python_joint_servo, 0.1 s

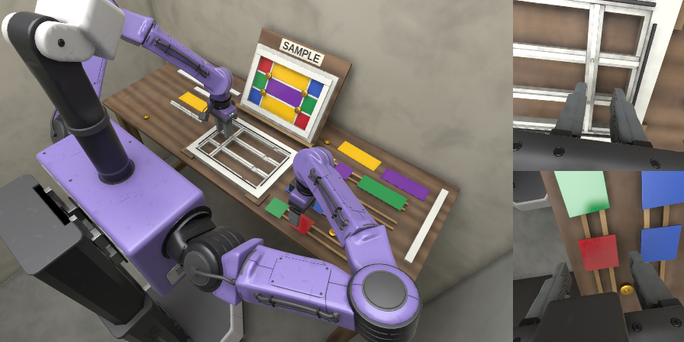R joints 145 69 34 134 -52 -91 -10, 369 -261 72, 0 0 -100, 100 3 0, 72. L joints 140 20 31 111 -31 -58 61, 463 143 60, 0 0 -100, 5 100 0, 30. Torso joints 696. Base. Camera -51 -449 819, 47 40 -79, 65 -76 0
right.servo_j([2.531, 1.199, 0.592, 2.342, -0.913, -1.585, -0.172])
right.gripper.move(0.072)
left.servo_j([2.448, 0.340, 0.535, 1.930, -0.536, -1.012, 1.063])
left.gripper.move(0.030)
torso.move(0.696)
base.move(0.000, 0.000, 0.000)

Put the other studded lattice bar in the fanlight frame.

right.servo_j([2.530, 1.198, 0.592, 2.341, -0.913, -1.585, -0.173])
left.servo_j([2.479, 0.475, 0.529, 1.949, -0.578, -1.107, 0.839])
